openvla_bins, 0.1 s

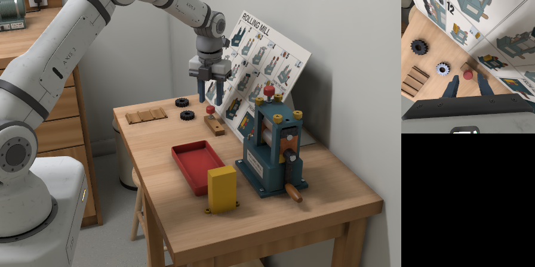R 29 -99 1433, 3 87 50, 91 19 -38, 43. Base. Camera 1551, -3 -87 -49

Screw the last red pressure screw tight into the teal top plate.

128 132 130 128 128 128 100 128 128 128
